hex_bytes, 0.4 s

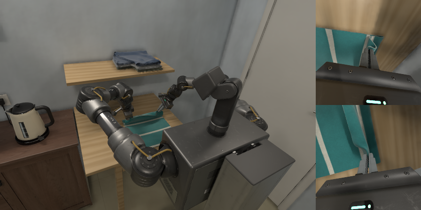R 66 732 1070, -47 88 10, -42 -33 84, 5. L -153 721 933, 1 93 37, -43 -33 84, 3. Base. Camera 1623, 4 54 84, 100 -7 0

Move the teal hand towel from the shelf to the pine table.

7DD72B85F956810891EF981B6C28AB9717FD7C4FDF800800800
